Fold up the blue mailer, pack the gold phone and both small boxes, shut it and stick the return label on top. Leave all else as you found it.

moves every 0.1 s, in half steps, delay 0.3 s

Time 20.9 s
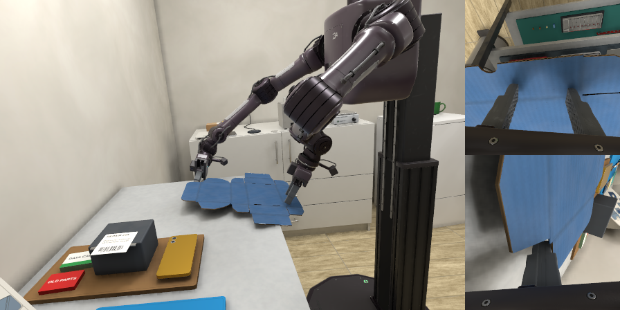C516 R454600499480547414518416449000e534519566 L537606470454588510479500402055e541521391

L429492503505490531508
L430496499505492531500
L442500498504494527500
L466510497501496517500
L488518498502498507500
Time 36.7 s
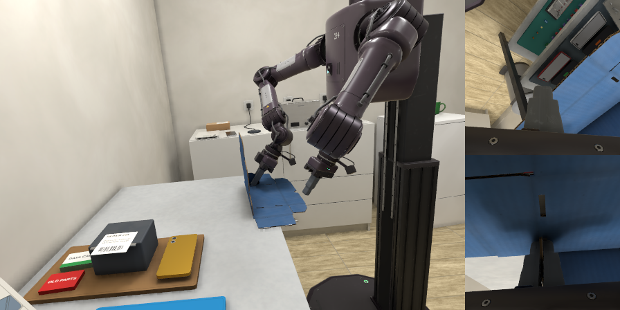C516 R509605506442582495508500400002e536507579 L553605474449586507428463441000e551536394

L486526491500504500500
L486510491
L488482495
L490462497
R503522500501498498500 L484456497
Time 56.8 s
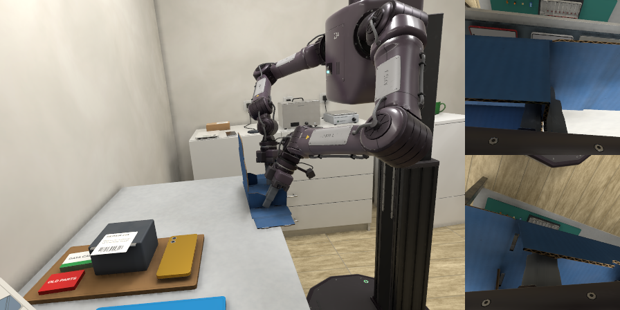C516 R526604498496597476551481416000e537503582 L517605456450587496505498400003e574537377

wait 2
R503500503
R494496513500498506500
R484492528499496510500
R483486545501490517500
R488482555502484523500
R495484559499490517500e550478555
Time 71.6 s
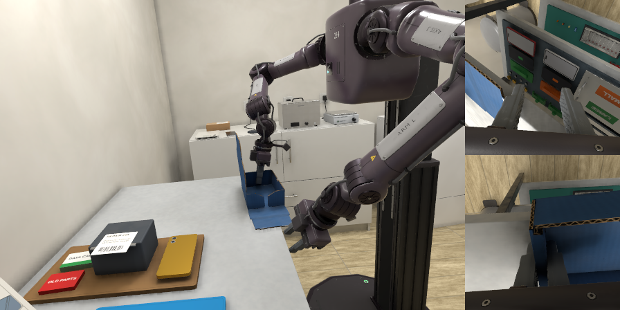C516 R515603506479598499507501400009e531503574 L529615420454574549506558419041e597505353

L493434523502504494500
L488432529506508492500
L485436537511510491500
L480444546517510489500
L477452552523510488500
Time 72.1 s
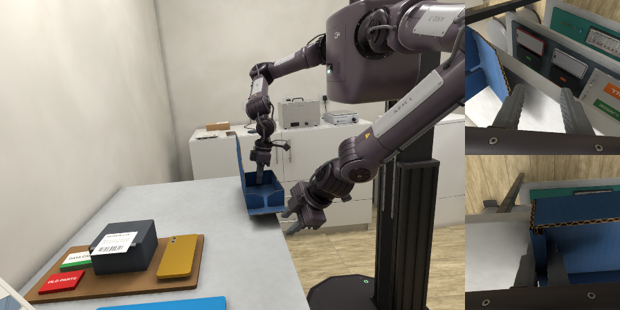C516 R515603506479598499506501400009e531503574 L528603424457575550507558419041e596498351

L475460557525510489500
L475468560525510492500
L474478565525508495500
L477488567524506497500e473552517
L483502564517504499500e476552519
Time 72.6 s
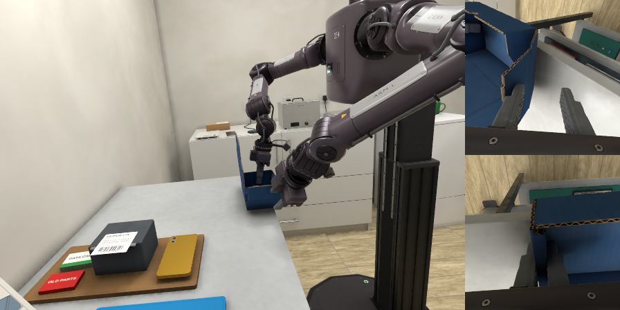C516 R515603506479598499506500400009e532503574 L522589437469568567505571430041e594499352

L486512557510500501500
L493520549500498500500
L496522541490500499500
L498520527477500499500
L498516514469500497500
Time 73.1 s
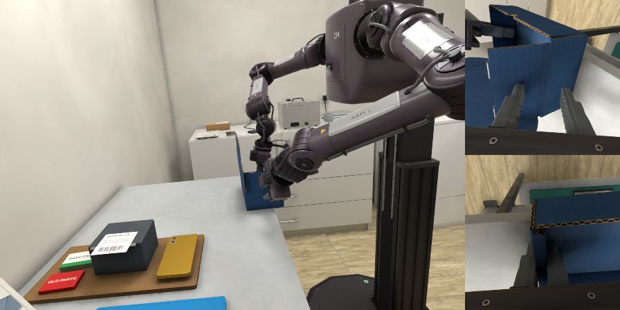C516 R515603506479598499506500400009e531503574 L517589453473556578505582443041e588513356

L501512508461500496500
L500514506459500496500
L500514506460500498500
L502514504461500496500
L503512503460500495500
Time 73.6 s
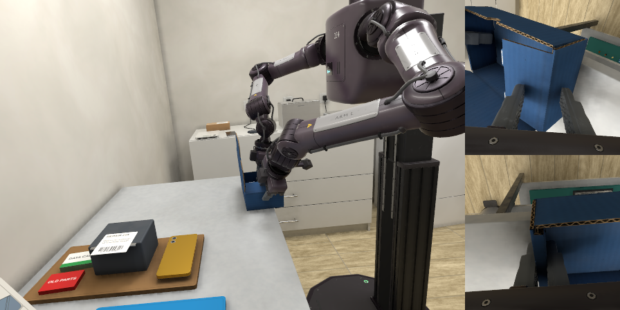C516 R515603506479598499506500400009e531503574 L517593458474575561506564424041e583520361

L502512501459500496496
L501514498459500496500
L501516496459500496491
L501516496460500498500e424514569
L501516496463500498491e419496568
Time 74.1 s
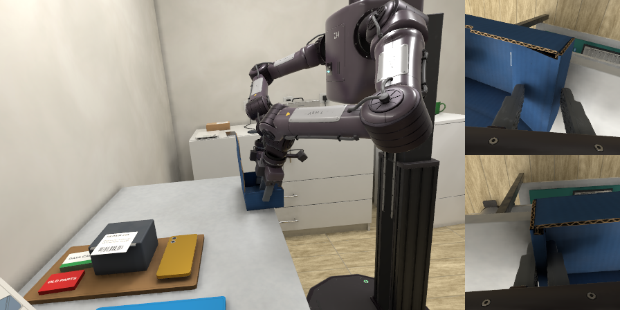C516 R515603506479598499506500400009e531503574 L517596459477592531507533406041e570528370

L501522493471500497500e442492550
L501528493481500497495e470498532
L502532486e493498505
L503532481497498500490e503494490
L503530481497498500490
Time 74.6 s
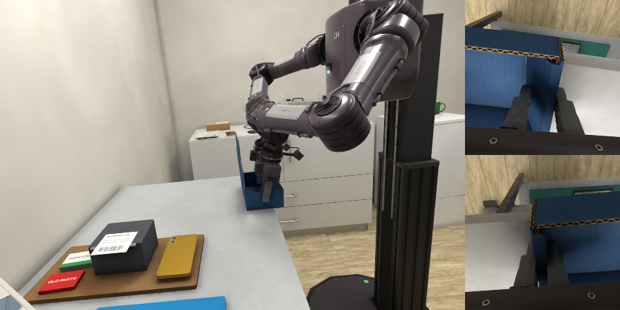C516 R515603506479598499506500400009e531503574 L517599458479598502507504400026e552530386

R503516503501500498500 L504530483496500499490
L503530484494500498490
L503530484494498498490
hold
hold
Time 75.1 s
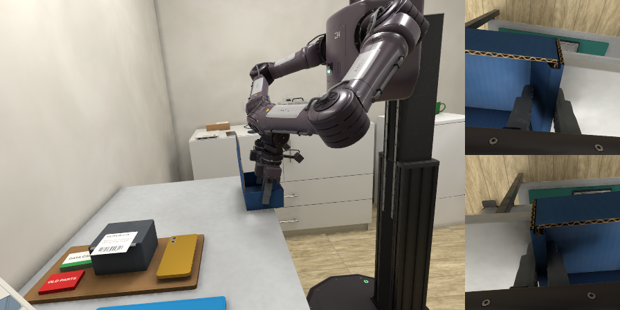C516 R515603506479598498506500400009e531503574 L517601457478598501507503400021e551528386

hold
hold
L498500499500500500500
hold
hold
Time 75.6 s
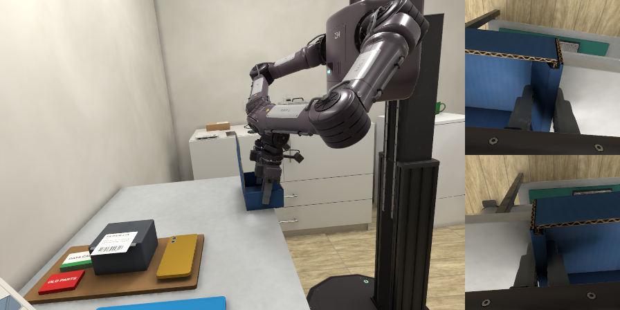C516 R515603506479598499506500400009e531503574 L517601457478598501507503400020e551528385

L500504500497500500490
hold
L502500501500500500500
hold
hold
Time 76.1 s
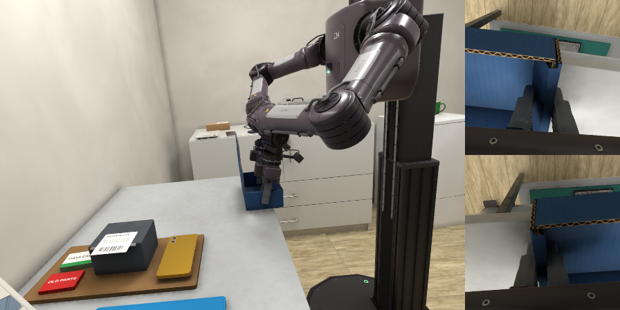C516 R515603506479598499506500400009e531503574 L516601457478598502507504400018e551528385

L500500503500500500492
L502502504500500500506
L502502504
hold
hold
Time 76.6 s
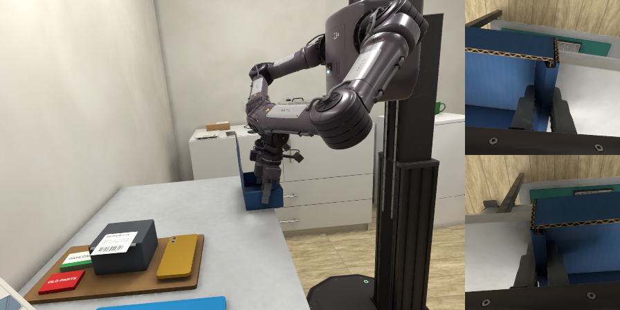C516 R515603506479598499506500400009e531503574 L516601457478598503507505400015e551528384

hold
hold
L500500500500500500490
L500500500500500500490
L500500500500500500490
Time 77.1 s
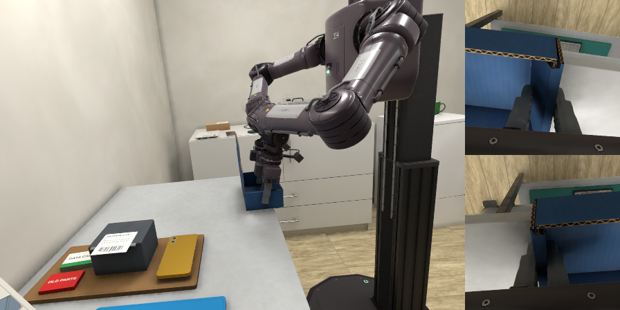C516 R515603506479598499506500400009e531503574 L516601457478598503507504400022e551528384

L500500500500500500490
L500502503500500500491
L500502503500500500491
L500502503497500500492
hold
hold
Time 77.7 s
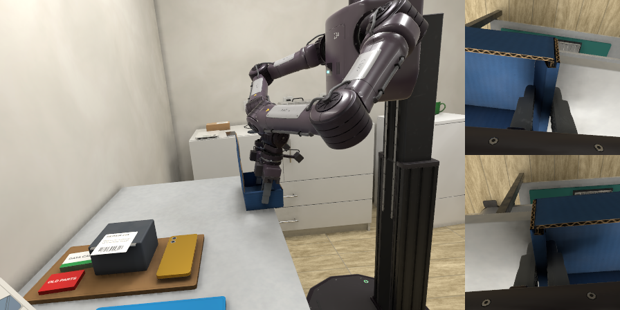C516 R515603506479598499506500400009e531503574 L516601457478598503507505400016e552528384

L500502503500500500500
hold
hold
hold
L500502506500500500513
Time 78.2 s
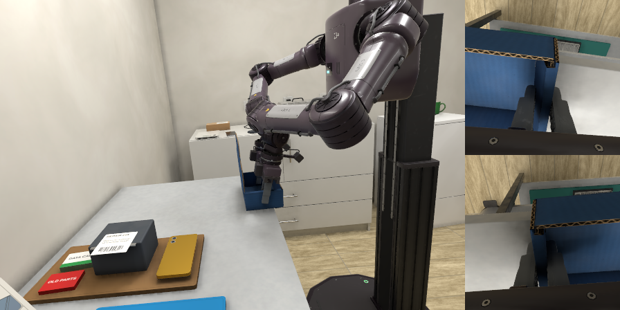C516 R515603506479598499506500400009e531503574 L516601457478598503507504400015e551528384

hold
L500504500497500500505
L501518496491502498500
L500534494485502496500e478502529
L498538496487502497500e474494525
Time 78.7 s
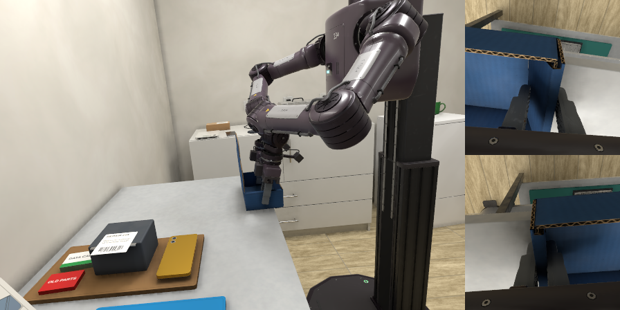C516 R515603506479598499506500400009e531503574 L516601457478598503507505400028e551528385

L497530497493502499493e478488513
L498528493e492492501
L499528489497498500488
L499528483
L499528476494498500490
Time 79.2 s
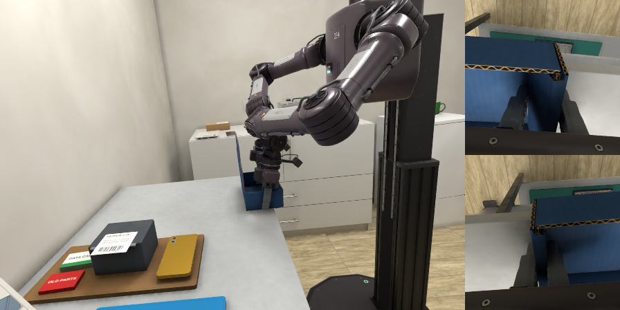C516 R515603506478598499506500400009e531503574 L516605457480598496505497400032e546527389

L499528476493500499490
L499528476490500499490
L501528477490500499490
L500528479490500499490
L500528479490500499490
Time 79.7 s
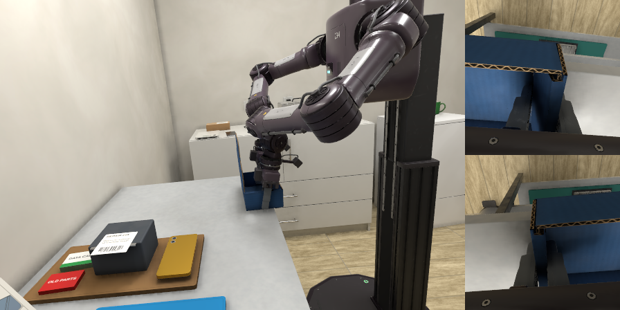C516 R515603506479598498506500400009e531503574 L516606457480598499505500400022e547526387

L500528482490500499491
L500528482490500499491
L500528482490500499492
L499528483490500499492
L500528484490500499493
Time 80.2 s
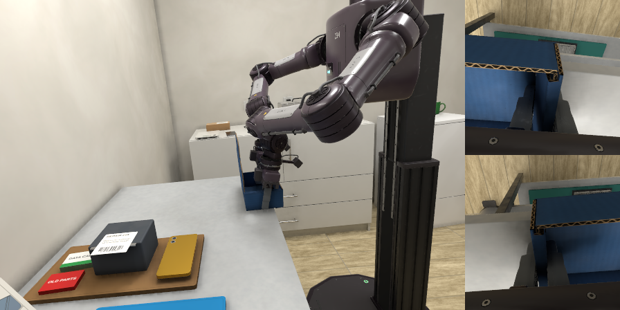C516 R515603506479598498506500400009e531503574 L516606457480598499506500400017e547526387

L500528484490500499493
hold
hold
hold
hold
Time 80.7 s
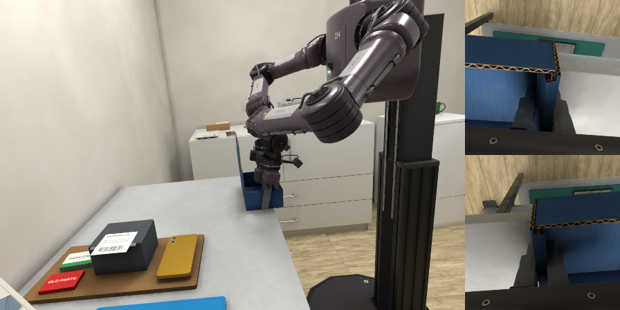C516 R515603506479598499506500400009e531503574 L516606456480598498505499400014e547526387

hold
hold
hold
hold
L499522489
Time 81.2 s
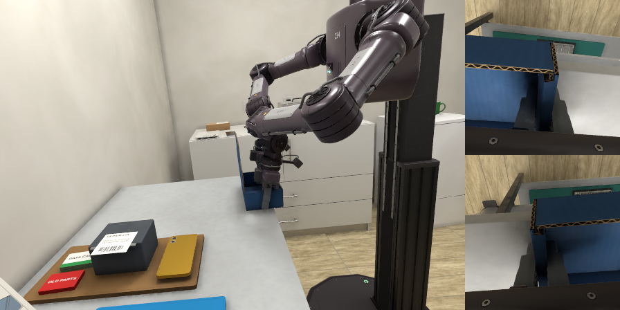C516 R515603506479598499506500400009e531503574 L516606456480598498505499400011e547526387

L496514489
L496508489493500499490
L495502491e484488510
L496500492
R505516504
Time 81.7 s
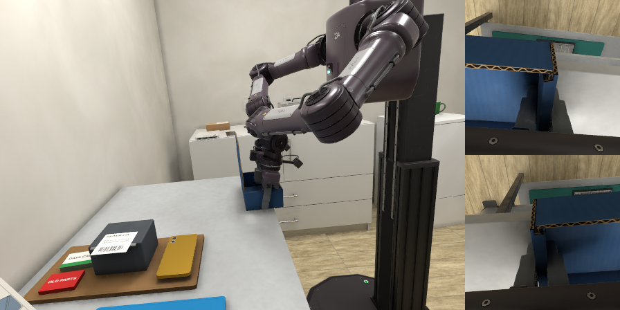C516 R515603506479598499506500400009e531503574 L516606456480598498505499400011e547526387

hold
hold
hold
L500500500500500500500
hold
hold
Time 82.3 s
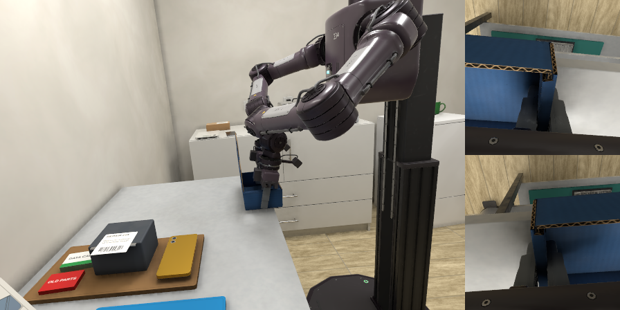C516 R514603506479598499505500400009e531503574 L515605456480598497505498400009e546524387

hold
L500500500500500500510
L500500500500500500504
L501496498497500500500
L500488494494498500500e485490511
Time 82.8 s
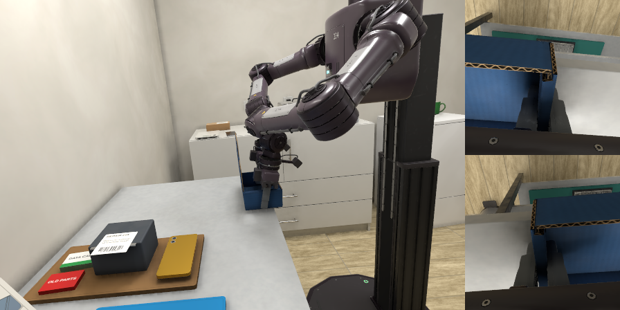C516 R514603506479598499505500400009e531503574 L515605456480598498505499400009e546524386

L500484494493498499500e481486510
L500490494e488490505
hold
hold
L501500496500500500487
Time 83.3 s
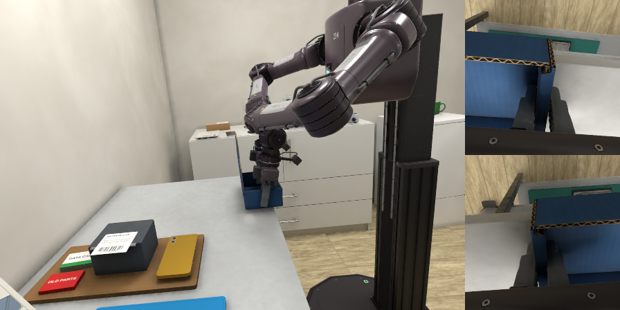C516 R514603506479598498506499400009e532503574 L515603455480598495505496400013e544522388

hold
hold
hold
hold
hold
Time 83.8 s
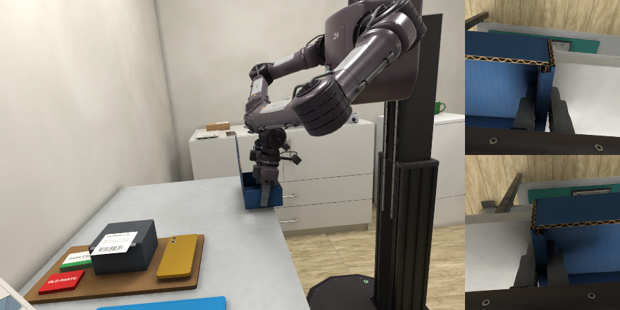C516 R514603506479598498506499400009e532503574 L515603455480598495505496400013e544522388

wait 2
L501508493
L501514493e495494503
L501518493e492490504
L501518493e489494509
L501518493
hold
